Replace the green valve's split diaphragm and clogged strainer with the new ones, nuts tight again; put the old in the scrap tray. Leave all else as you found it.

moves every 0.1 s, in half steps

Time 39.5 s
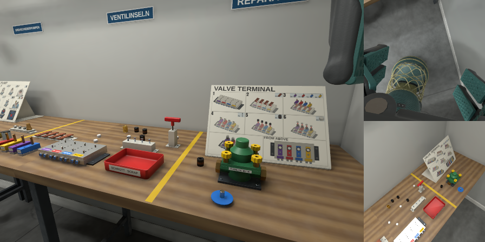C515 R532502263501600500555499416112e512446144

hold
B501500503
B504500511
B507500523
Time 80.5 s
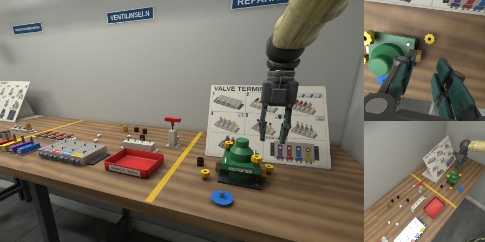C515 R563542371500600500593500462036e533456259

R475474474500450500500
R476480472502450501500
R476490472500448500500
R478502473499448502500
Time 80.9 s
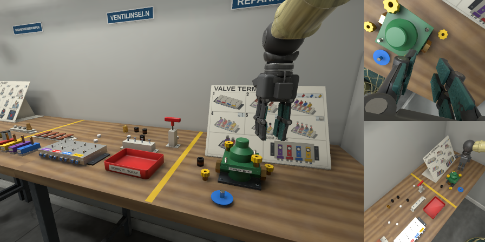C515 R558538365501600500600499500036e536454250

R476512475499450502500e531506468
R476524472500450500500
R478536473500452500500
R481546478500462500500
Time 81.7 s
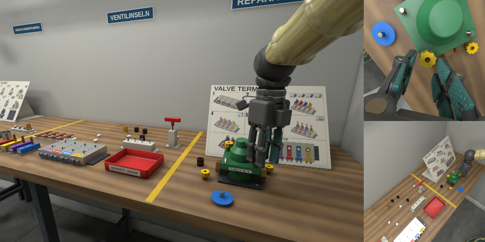C515 R552553358500600500590500544036e546457244

R500504500
hold
hold
R499498502500500500483
hold
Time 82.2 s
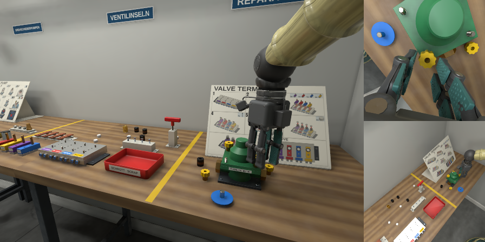C515 R552553358500600500590500544033e546457244

R498500499
hold
hold
hold
R502500501501480498490
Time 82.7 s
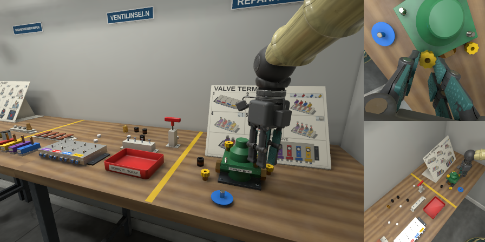C515 R552553358500600500589500546026e546457244

R506500505501446498500e535526494
R508500509501420498500
R507500510502412501500
R504500505502452501510
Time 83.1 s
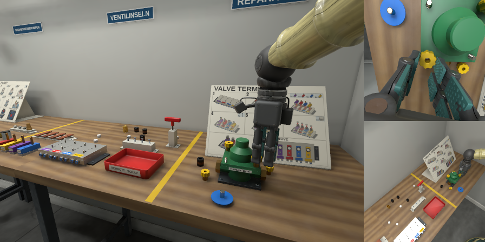C515 R553553360500600499552500585026e554464243

R497500498502522501508
R493500492500570500503e468472499
R489498492500586500500e459464502
R494498491500568500500e468470499
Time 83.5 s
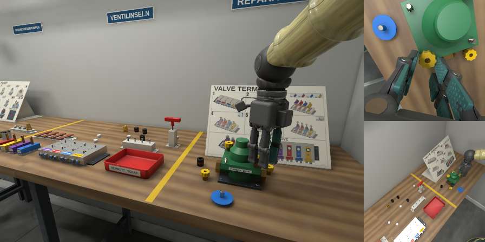C515 R552553358500600500586500551030e549460243

R508498486500534500500e489486492
R509500484
R498500486
R484500505
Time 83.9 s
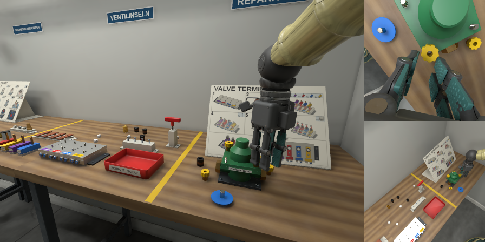C515 R553553355500600500590500544030e547457241

R472498534
R478498543
R496498529
R514498498
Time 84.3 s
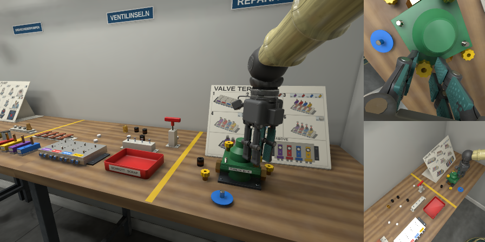C515 R550553362500600500590500544030e545458247

R527500468
R521500458
R504500471
R486500499
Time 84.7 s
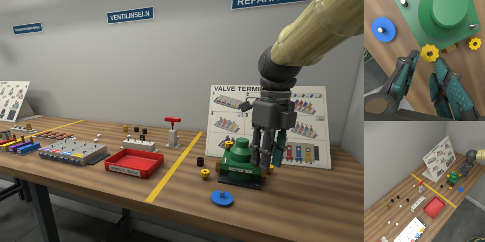C515 R553553355500600500590500544030e547457241

R473498532
R478496543e488510539
R494498531e498512526
R513498500e508506499
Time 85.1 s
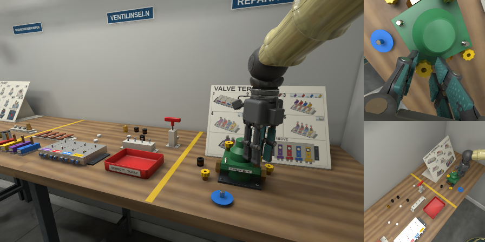C515 R550553362500600500590500544030e545458247

R525498466e518498469
R520498457e516492459
R504498471e505492474
R487500500e493494500
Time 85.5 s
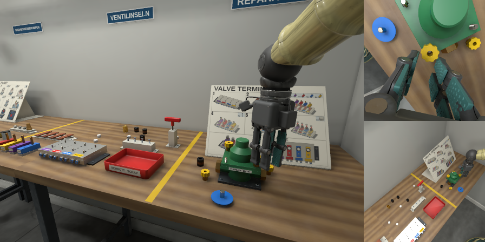C515 R553553355500600500590500544030e547457241

R473500532e484502531
R478498543e486508539
R494498531e495510526
R513500500e508506499
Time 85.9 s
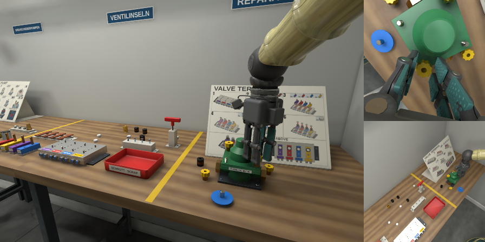C515 R550553362500600500590500544030e545458247

R525500466e517498468
R521500456e516492459
R504500471e505490474
R486500502e492494501
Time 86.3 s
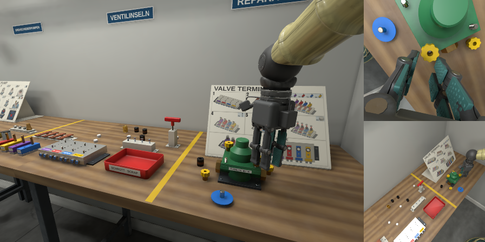C515 R553553355500600500590500544030e547457241

R473498532e482502531
R478498543e486508539
R494498531e495510526
R513498500e508504499
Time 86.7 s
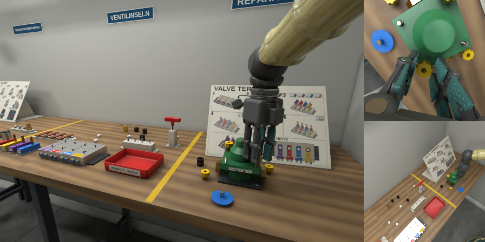C515 R550553362500600500590500544030e545458247

R525500466e517496468
R521500456e516492459
R504500471e504492471
R487498500e493494500
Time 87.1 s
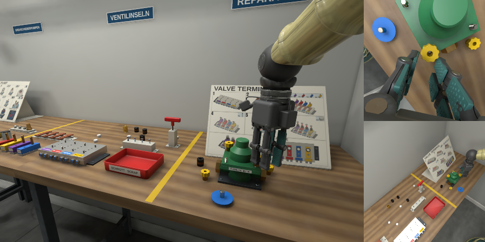C515 R553553355500600500590500544030e547457241

R473498532e483502530
R473498540e484504538
R480498523e492504521
hold
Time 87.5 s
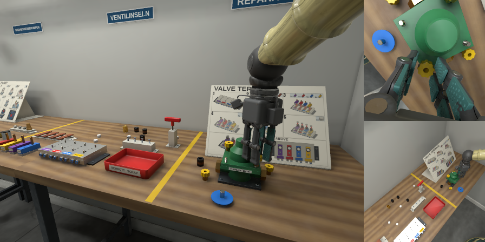C515 R549553361500600500590500544031e545458246

hold
hold
R503498502
R513498502
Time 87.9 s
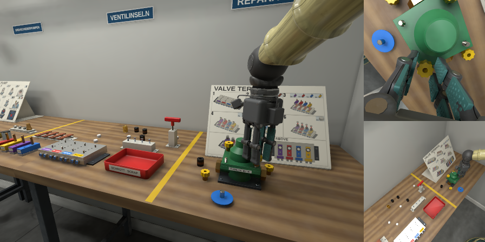C515 R550552362500600500590500544030e545458247

R523500482
R524500461
R514500461
R497500480
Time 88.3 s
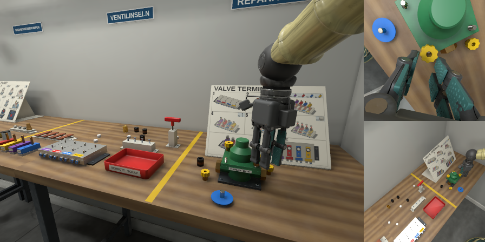C515 R553553355499600500590500544030e547457241

R478500516
R473498542
R484498541
R504498518
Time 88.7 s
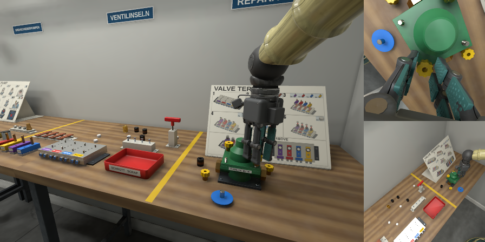C515 R550552362500600500590500544030e544458247

R522500481
R524500458e523496460
R513500462e515494464
R495500484e499494484
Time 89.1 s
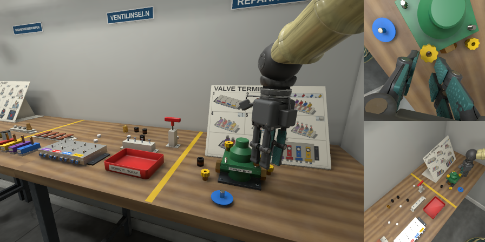C515 R553552355500600500590500544030e547457241

R477498518e488498516
R474498541e483504540
R484498538e489508534
R504498518e502510514
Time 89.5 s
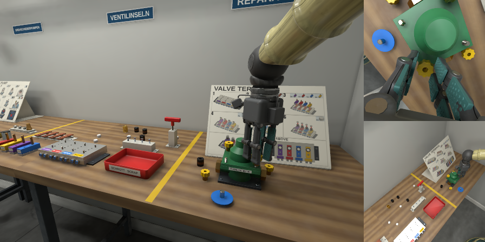C515 R550552362500600500590500544030e545458246

R522498484e513502482
R526500459e517494460
R513500462e509490464
R496500482e499492484
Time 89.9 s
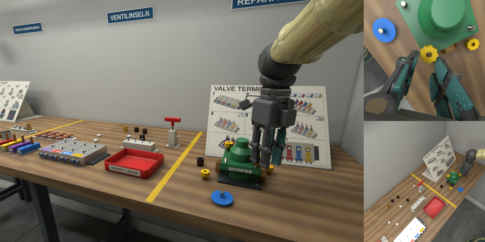C515 R553552355499600500590500544030e547457241

R478498516e489498514
R474498538498500499504
R486498522
R506498492500506500500
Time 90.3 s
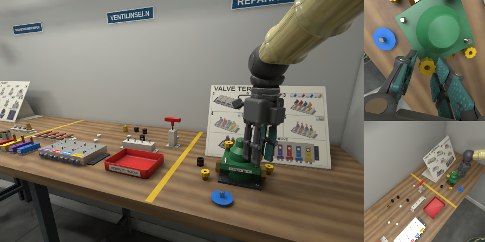C515 R550552360500600499590500543034e545457245

R510498480502542501500
R496500489500580500500
R482498501498598499500e435462516
R482498501498594499486
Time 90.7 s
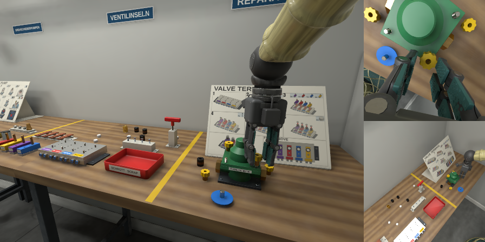C515 R549552358500600500599500486033e537452246

R493500500500558500500
R498500499500520500500
hold
R500500500500492500500
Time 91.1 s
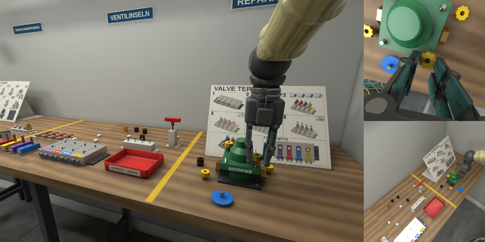C515 R549552358500600500595500469027e531449247

R506500499500456500500
R511500498500418500490
R513500500500402500500
R513500502502398501500e573546482
